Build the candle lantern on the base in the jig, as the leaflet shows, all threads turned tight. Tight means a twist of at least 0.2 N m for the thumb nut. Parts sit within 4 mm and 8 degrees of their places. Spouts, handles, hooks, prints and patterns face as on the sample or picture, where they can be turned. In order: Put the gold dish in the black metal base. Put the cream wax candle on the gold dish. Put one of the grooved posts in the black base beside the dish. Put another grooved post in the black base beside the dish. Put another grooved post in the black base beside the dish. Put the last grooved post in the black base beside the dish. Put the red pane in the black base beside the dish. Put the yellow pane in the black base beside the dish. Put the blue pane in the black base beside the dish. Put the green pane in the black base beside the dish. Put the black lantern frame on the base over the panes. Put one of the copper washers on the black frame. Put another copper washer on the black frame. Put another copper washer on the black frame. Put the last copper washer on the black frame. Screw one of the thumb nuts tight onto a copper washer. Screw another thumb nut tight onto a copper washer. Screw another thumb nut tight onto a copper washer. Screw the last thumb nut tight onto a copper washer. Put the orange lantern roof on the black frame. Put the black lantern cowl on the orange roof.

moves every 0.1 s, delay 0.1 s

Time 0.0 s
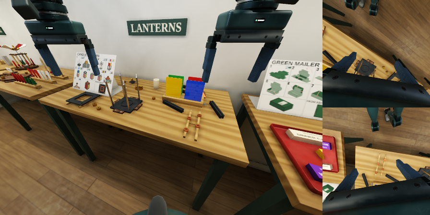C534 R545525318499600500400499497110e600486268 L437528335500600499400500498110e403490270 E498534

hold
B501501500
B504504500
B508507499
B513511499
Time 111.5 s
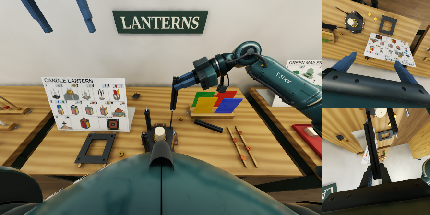C549 R515563332414550502498501400022e616559285 L440523339500600499400500500110e404485275 E500549

R500504500
R500503500
hold
hold
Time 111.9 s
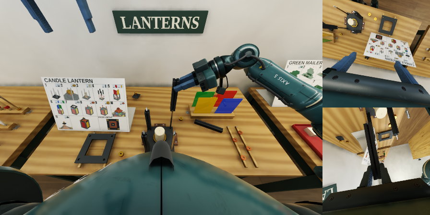C549 R515565332414550502498501400022e616560285 L440523339500600499400500500110e404485275 E500549

R500500500
hold
R500506500
R500516500
R500525500
R500529500
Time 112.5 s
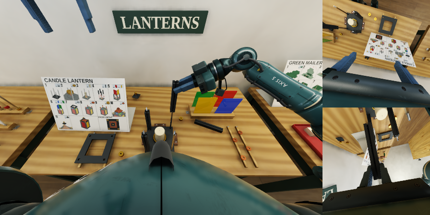C549 R515567332414550502498501400022e617561284 L440523339500600499400500500110e404485275 E500549

R500531499
R500531499
R500532500
R500532500
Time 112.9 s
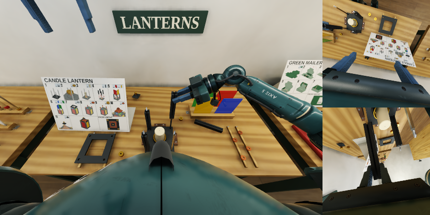C549 R515582332414550502498501400022e617566281 L440523339500600499400500500110e404485275 E500549

R500531499
R500531499
R500531499
R500532499
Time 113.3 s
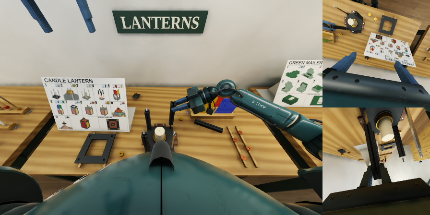C549 R515594332414551502498501400022e616571279 L440523339500600499400500500110e404485275 E500549

R500527499
R500519499
R500510499
R500504499
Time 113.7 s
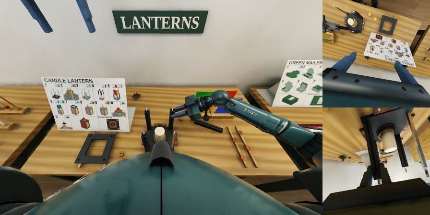C549 R515607332414551502498501400022e614576277 L440523339500600499400500500110e404485275 E500549

hold
hold
R500499499500500500518
hold
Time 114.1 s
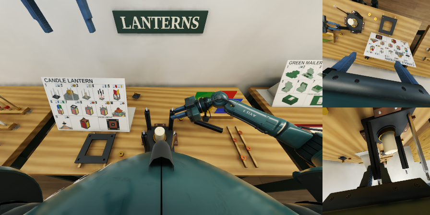C549 R515609332414551502498501400022e614576277 L440523339500600499400500500110e404485275 E500549

hold
hold
hold
hold
hold
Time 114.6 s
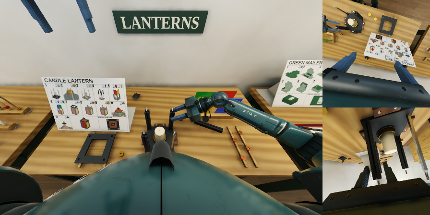C549 R515608332414551502498501400040e614576277 L440523339500600499400500500110e404485275 E500549

hold
R505497500500500500503
R512493500
R523487499
R532484498500497498500
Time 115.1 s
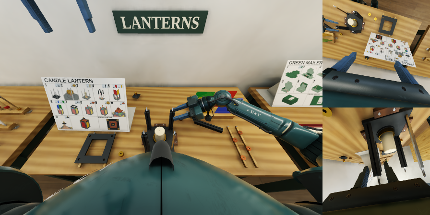C549 R518607332414551502498501400043e616575276 L440523339500600499400500500110e404485275 E500549

R537490496501486491500
R539500495502475483500
R538509494505467478500
R537515494509463476500
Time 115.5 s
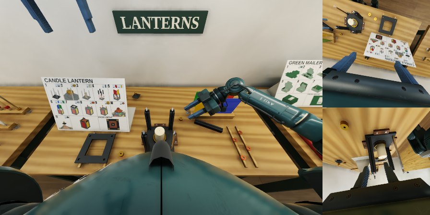C548 R533603330422562487518501402043e619568277 L440523339500600499400500500110e404485275 E500549

R535517496512461476500
R533518498515461477500
R531518500519461480500
R529517502521461483500
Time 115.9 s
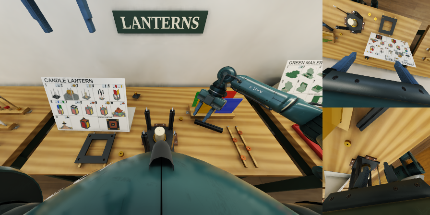C549 R551610328469589467574501433043e613563287 L440523339500600499400500500110e404485275 E500549

R527515503523462487500
R524514505525462491500
R522514506526462495500
R521514506526462498500
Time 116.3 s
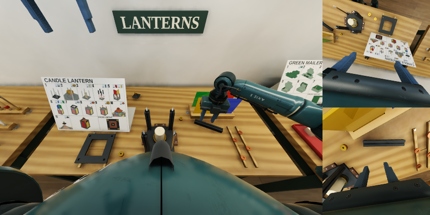C549 R562617330499600493599500486043e616560285 L440523339500600499400500500110e404485275 E500549

R519513505526462502500
R517513505525463506500
R515512504522464510500
R513511502519466512500
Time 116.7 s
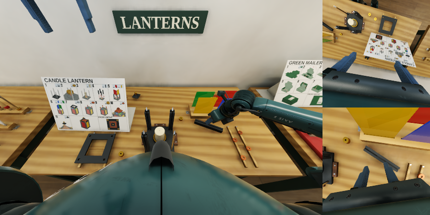C549 R570623332488595528591499542043e628557268 L440523339500600499400500500110e404485275 E500549

R511509501516472512500
R509508501512479511500
R507507501509482510500
R507507500508483509500
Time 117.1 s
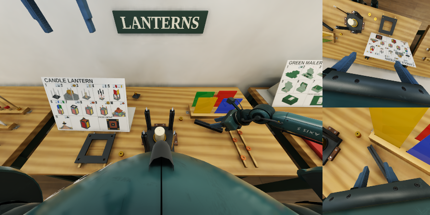C549 R575627332459584537568501574043e634552254 L440523339500600499400500500110e404485275 E500549

R508508500508483509500
R511509499507483510500
R511508499506484510500
R506504499504490506500
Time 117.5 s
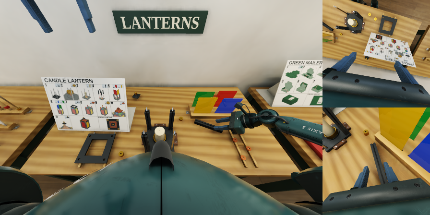C549 R580631332440573532547501588043e634554252 L440523339500600499400500500110e404485275 E500549

R501501500502496502500
hold
hold
R503509501
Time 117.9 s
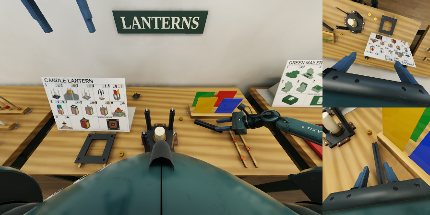C549 R581632332435570530541500591043e633556253 L440523339500600499400500500110e404485275 E500549

R506519502500500499500
R504522501
R501519500
R500511500
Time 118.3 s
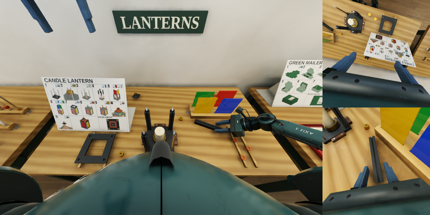C549 R582639332435570530541500591043e632559254 L440523339500600499400500500110e404485275 E500549

R500503500
hold
hold
R500500500500500500460
R500500500500500500460
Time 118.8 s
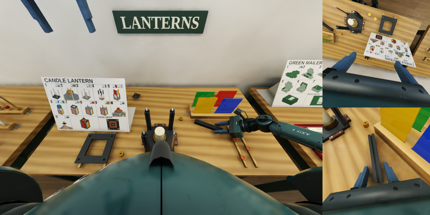C549 R582641332436571530541499591043e632561255 L440523339500600499400500500110e404485275 E500549

R500500500500500500462
hold
hold
hold
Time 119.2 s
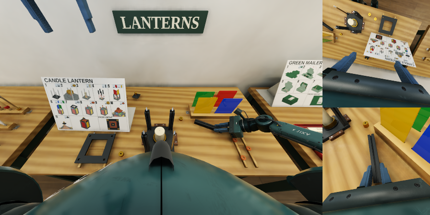C549 R582641332436571530541499591022e632561255 L440523339500600499400500500110e404485275 E500549

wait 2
R500494500
R500486500
R498474499
R495463498
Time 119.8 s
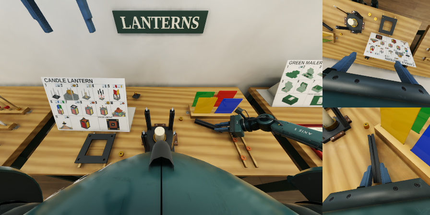C549 R582638332436571530541500591022e632559254 L440523339500600499400500500110e404485275 E500549

R488454495
R480450491
R474449489
R472450488500500501500
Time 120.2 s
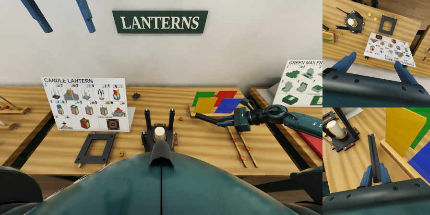C549 R578622331436571530542499591022e635550249 L440523339500600499400500500110e404485275 E500549

R471451488499503500500
R472453489498507498500
R479463491495513494500
R486474494492519491500
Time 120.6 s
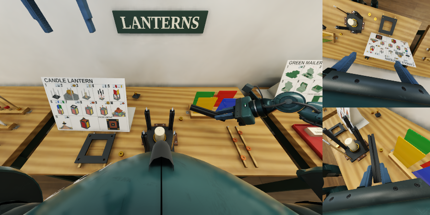C549 R566600326438572532545499589022e636543245 L440523339500600499400500500110e404485275 E500549

R489478496492522491500
R490478495490526490500
R491477494486531489500
R492475494484535489500
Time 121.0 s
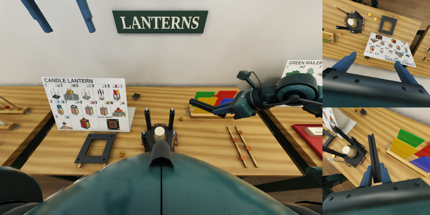C549 R559587323462584539572500569022e635545252 L440523339500600499400500500110e404485275 E500549

R491475492482537490500e472504568
R490476490479537493500e466491564
R488476489477537496500e471477550
R486477487477537499500e476464534 Le500500500
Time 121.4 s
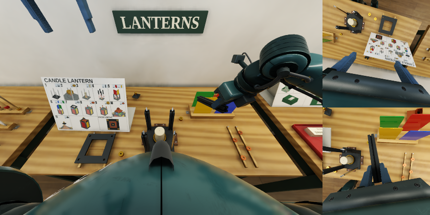C549 R555576319494596526598501521022e624546279 L440523339500600499400500500110e404485275 E500549

R485477487478537502500e482459520
R482478487479538505500e489463509
R479479487480538508500e494478504
R476479487481537511500e498491501
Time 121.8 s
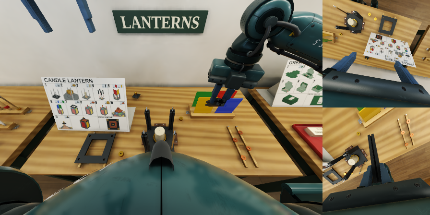C549 R548565314497600494594501465022e616530289 L440523339500600499400500500110e404485275 E500549

R472481487483537514500e502498497
R469484488486537516500
R467487488488536517500
R463492487490536519500
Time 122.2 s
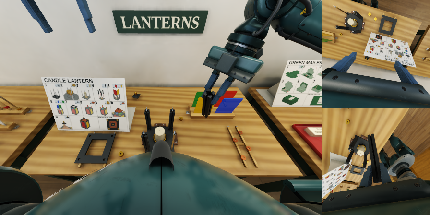C549 R536557308468592478560501420022e617528288 L440523339500600499400500500110e404485275 E500549

R459497487493536520500
R464503490495531518500
R474510493498523514500
R485512496500514509500
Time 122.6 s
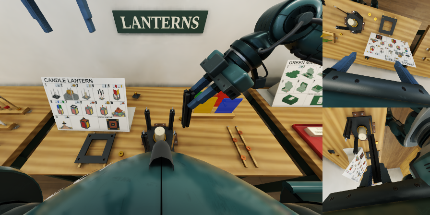C549 R519556303436577493511501401022e622532282 L440523339500600499400500500110e404485275 E500549

R494506498
R499502500500501501500
hold
R500500500
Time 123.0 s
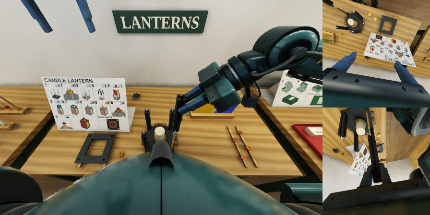C549 R515559302430571501499501400022e624533279 L440523339500600499400500500110e404485275 E500549

R500501500
R500503500
R500505500
R500505500500500499500
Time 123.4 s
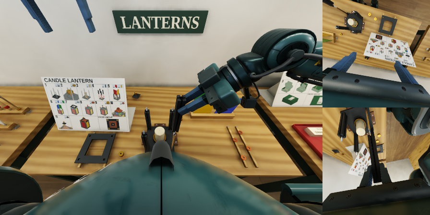C549 R515560302430571501499500400022e624534279 L440523339500600499400500500110e404485275 E500549

R500505500
R500505501
R501505501
R501505500
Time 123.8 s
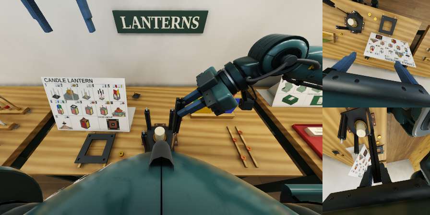C549 R515562303431572501499500400022e624535280 L440523339500600499400500500110e404485275 E500549

R500505500
R500504500
R500504500
R500504500
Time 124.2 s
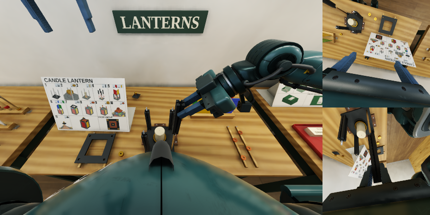C549 R516564303431572501499501400022e624535279 L440523339500600499400500500110e404485275 E500549

R500504500
R500504500
R500504500
hold
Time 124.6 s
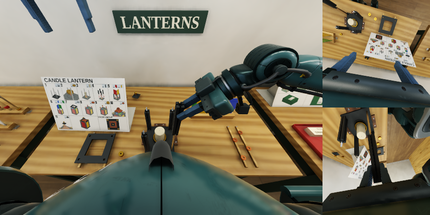C549 R516566303431572501499501400022e624536279 L440523339500600499400500500110e404485275 E500549

hold
R500510500
R500522500
R500528500
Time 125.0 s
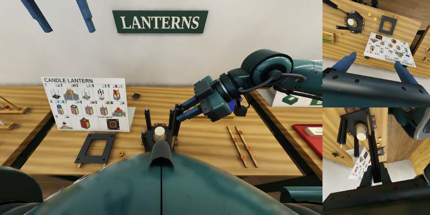C549 R515570303431572501499501400022e624537279 L440523339500600499400500500110e404485275 E500549

R500530499e500508499
R500532499
R500532499
R501531500
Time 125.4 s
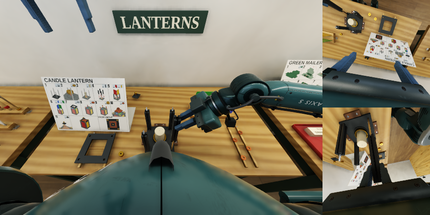C549 R516584303431572502499501400022e625542278 L440523339500600499400500500110e404485275 E500549

R500531500
R500531500
R500531499
R500531499
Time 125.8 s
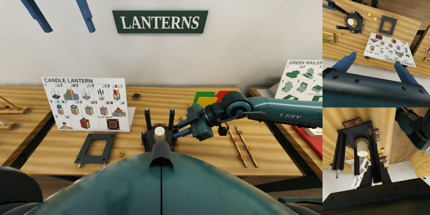C549 R516596302431572501499501400022e624548278 L440523339500600499400500500110e404485275 E500549

R501529499
R500522499
R500515499
R500507499
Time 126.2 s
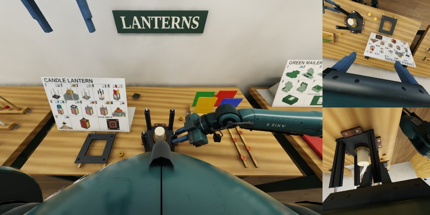C549 R516609302431572501499501400022e623553278 L440523339500600499400500500110e404485275 E500549

hold
hold
R500500499500499500518
Re500495502
hold
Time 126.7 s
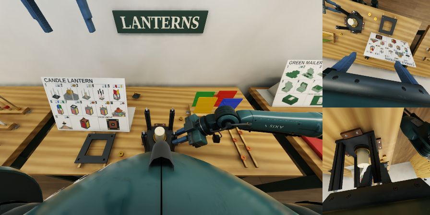C549 R516611302431572501499501400022e623554278 L440523339500600499400500500110e404485275 E500549

R500499501
hold
hold
hold
R505495500500500500488
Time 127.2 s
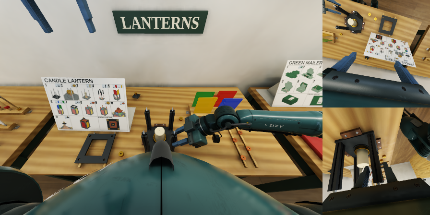C549 R516611302431572501500501400040e623553279 L440523339500600499400500500110e404485275 E500549

R510489500
R519480499
R528474501500500499500
R536476511500500496500
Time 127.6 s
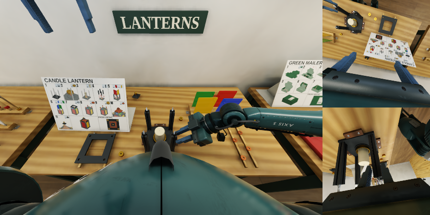C549 R521606302431572501500501400028e626550274 L440523339500600499400500500110e404485275 E500549

R541481522500500493500
R544489533500500490500
R545496540500500488500
R546500544499500486500
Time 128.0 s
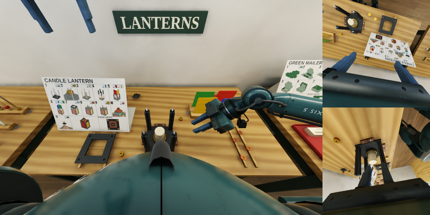C549 R536598309437577501499501400028e631544266 L440523339500600499400500500110e404485275 E500549

R546502545500501484500
R545503546500501483500
R546502546500501483500
R546502546500500483500e487492524
